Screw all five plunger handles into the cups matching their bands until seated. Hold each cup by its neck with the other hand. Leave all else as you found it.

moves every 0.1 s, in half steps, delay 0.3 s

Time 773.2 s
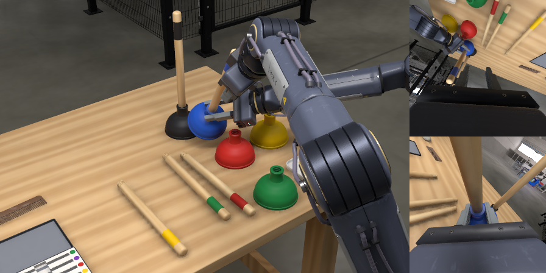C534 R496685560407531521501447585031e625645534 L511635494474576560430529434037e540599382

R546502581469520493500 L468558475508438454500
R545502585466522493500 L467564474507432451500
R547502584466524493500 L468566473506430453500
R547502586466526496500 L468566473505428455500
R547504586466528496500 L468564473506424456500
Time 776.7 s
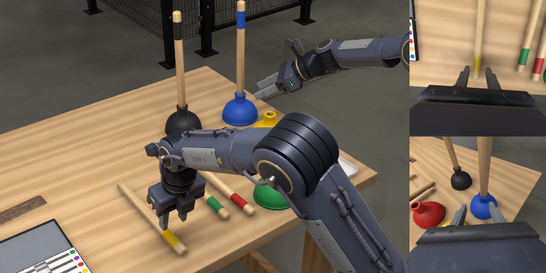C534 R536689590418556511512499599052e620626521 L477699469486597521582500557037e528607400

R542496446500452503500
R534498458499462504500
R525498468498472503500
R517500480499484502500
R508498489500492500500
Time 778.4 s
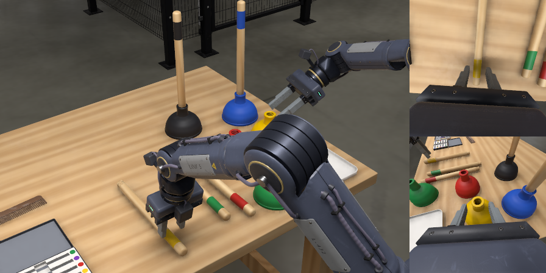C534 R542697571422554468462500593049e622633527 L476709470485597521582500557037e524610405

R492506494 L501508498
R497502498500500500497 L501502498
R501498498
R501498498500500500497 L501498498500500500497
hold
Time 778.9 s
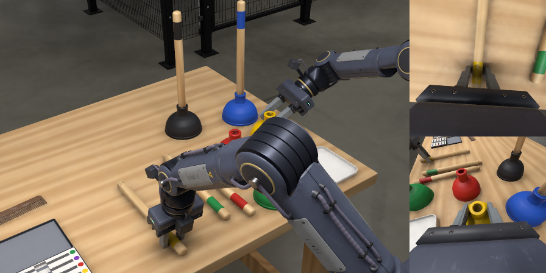C534 R537701569422554468462500593040e619635527 L476715470485597522582500557033e523612407

R501500498500500500497
hold
R501500498500500500497 L501500498500500500496
hold
L501498498500500500497
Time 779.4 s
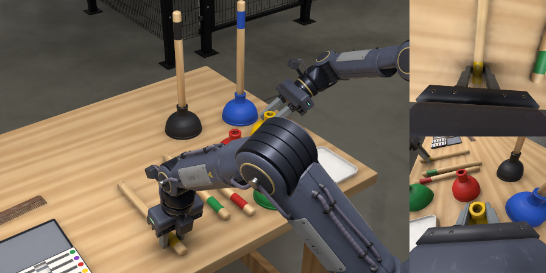C534 R537700569422554468462500593034e620635527 L476715470485597522582500557030e523612407

hold
R501500498 L500498500500500500497
hold
L501500498500500500497
hold
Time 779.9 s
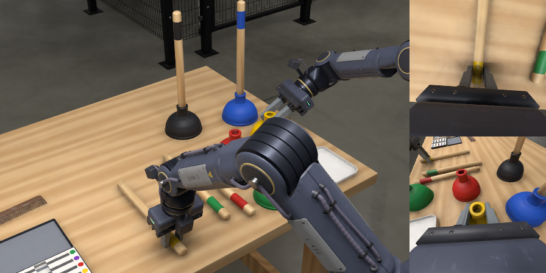C534 R537700569422554468462500593032e620635527 L476715470485597521582500557026e523612407

hold
hold
hold
hold
hold
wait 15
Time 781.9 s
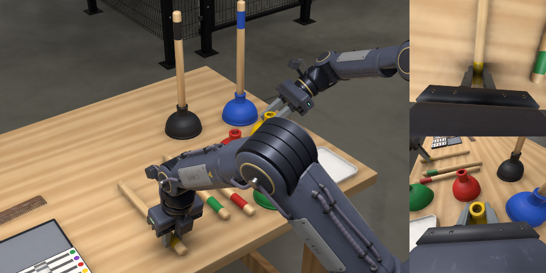C534 R537700569422554468462500593032e620635527 L476715470485597521582500557021e523612407

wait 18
L501496498
L501490498502500501500
L500478500505500503500
L499458502510500507500
L498438503513500509500
L494420508518500513500
L491410513520500514500
L485408521521500515500
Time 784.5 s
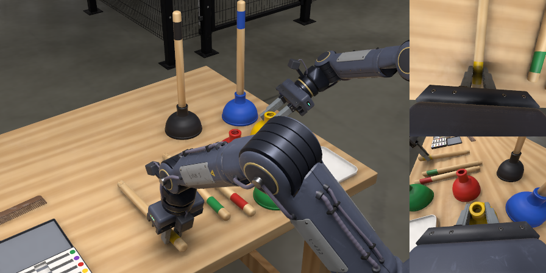C534 R537700569422554468462500593032e620635527 L476711471483595524582500557021e524610404

L482410526521500515500
L478410531521500515500
L478416536520500514500
L476428537518500513500
L476436534516500511500
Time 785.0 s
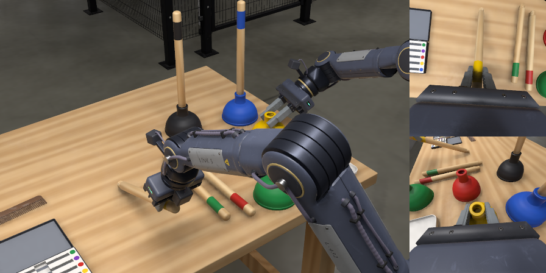C534 R537700569422554468462500593032e620635527 L473689475472587540582500557021e531604395

L482454526513500509500
L489470516510500507500
L494486508
L499494502
hold
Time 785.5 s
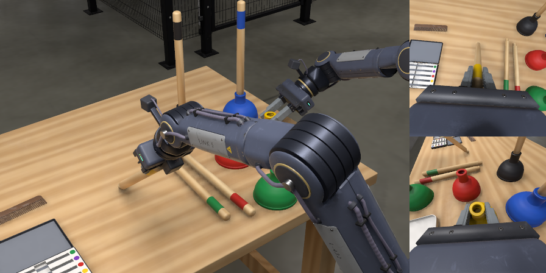C534 R537700569422554468462500593032e620635527 L467671484463577552582500557021e533602393

hold
R501500498501500498494 L501498498500500500490
L501498498500500500490
L501500498500500500490
R500496500 L501496498
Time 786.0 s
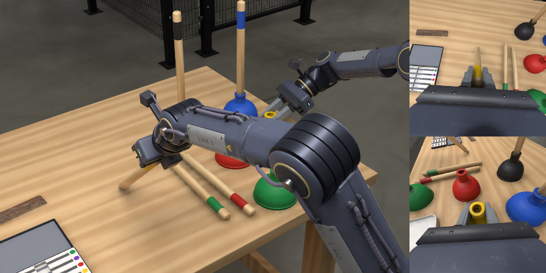C534 R537700569422554468462500593032e620635527 L466670485462575554582500557021e533603393

R501476498 L501476498
R501448496 L503452500502500497500
R499414494502502501500 L515428506506496492500
R492404494505502503500 L530420513511488484500
R468416490515500506500 L548422526517482473500
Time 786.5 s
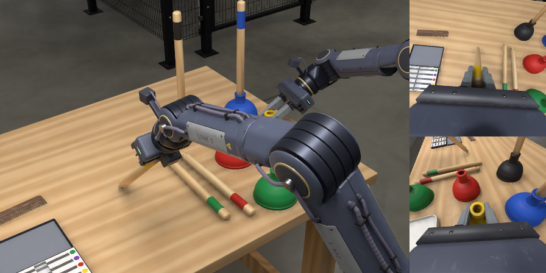C534 R537698569422554468462500593029e620634527 L466667485463576554582500557021e533602393

R441440486529500508500 L559434534521478463500
R420470481536500511500 L567438540523474457500
R414496479539498510500 L569442538521474456500
R411512477542498510500 L572440540519474455500
R410516479543500508500 L572442540518474454500
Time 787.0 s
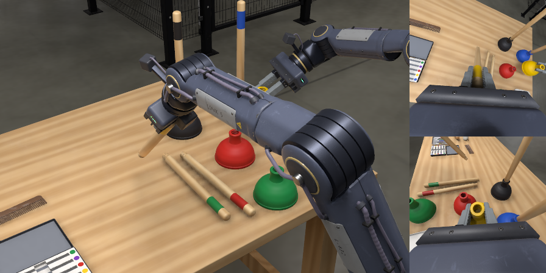C534 R526679567419555479463482591028e619624519 L478647492474576559568471567021e537600392

R414516479543500505500e452504478 L570442539515474454500
R414516479543500505500 L569444541515474454500
R423514481539500503500 L559460541511478459500
R434514483533500501500 L545478541507482469500
R450508487526500501500 L522502535504490481500
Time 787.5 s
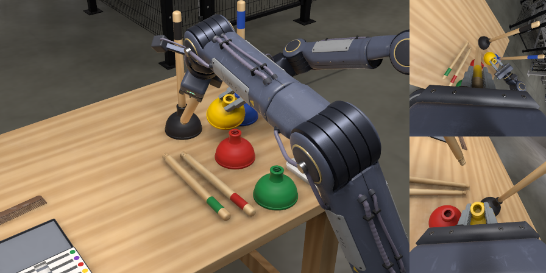C534 R503682562416554498464447577028e608624514 L496633503490574566532440573021e540599396

R467504492518500503500 L505514528
R483500496509500501500 L499514516
R495498497504500501500 L501506506
hold
R502498497
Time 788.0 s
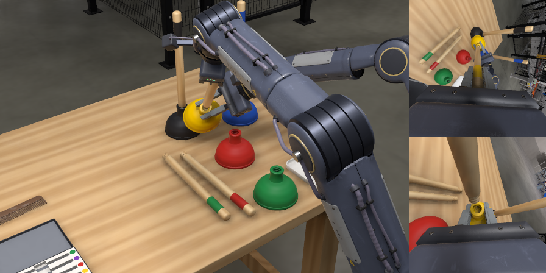C534 R491685559415552508465433565028e601626511 L501632511496573568516433573021e540601402

hold
hold
L498504503
L494508508
L496510509
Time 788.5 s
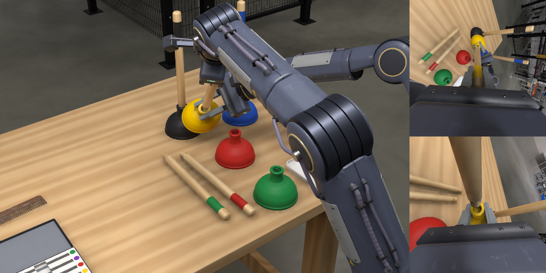C534 R491685559415552509465432565028e601627511 L501633512496573568516433573021e540601402

L498506506502500501500
L501504506
L501504506
L501504506
L500504503
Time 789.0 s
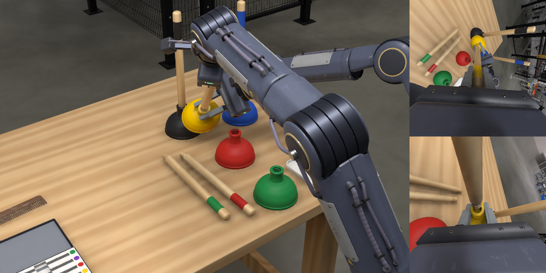C534 R491685559415552509465432565028e601627511 L500635514496573568516433573021e539602404

L500504503
L502502501500502503500
L502500501499516516500
L502496501495532531500
L502496504495540538500
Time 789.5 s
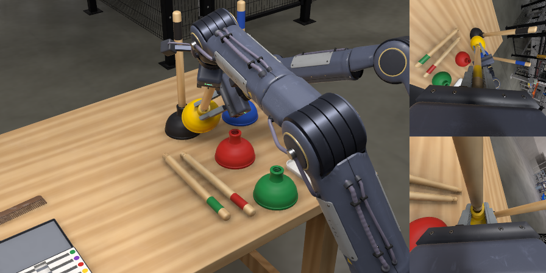C534 R491685559415552509465432565028e601627511 L500637515496573568517433573021e538602406

L502496504494542540500
L503498502496544541500
L503498502495544543500
L505498503495546545500
L505498503494548547500
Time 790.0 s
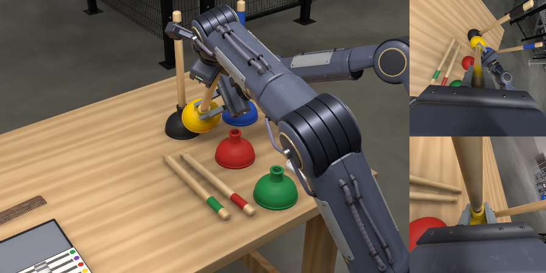C534 R491685559415552509465432565027e601627511 L500636516495575566555447564021e537603407

L506498502494550547500
L506498502493556551500
L507498500492560558500
L507500500492564560500
L508500499492572568500
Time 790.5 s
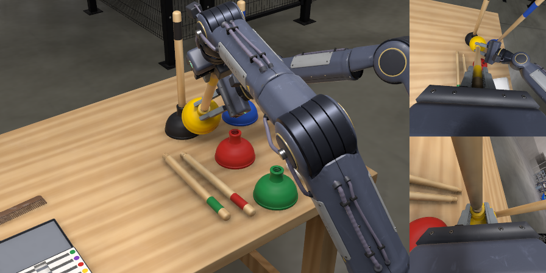C534 R491685559415552509465432565029e601627511 L501636517492576564593482533021e536604408

L508500499490578574500
L509502497490584578500
L509502497487588581500
L506504495487588581500
L506504495486590583500
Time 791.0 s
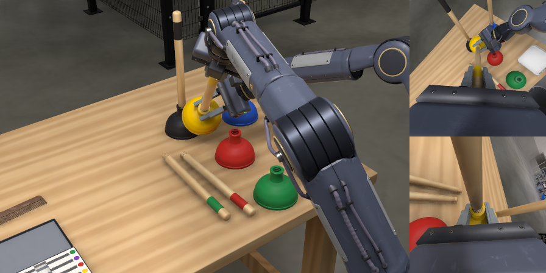C534 R491685559415552509465432565031e601627511 L502637517486575564587540472021e535604406

L504504491488592584500
L504504491487592586500
L501502488487592586500
L499498487485584577500
L501496488490554549500
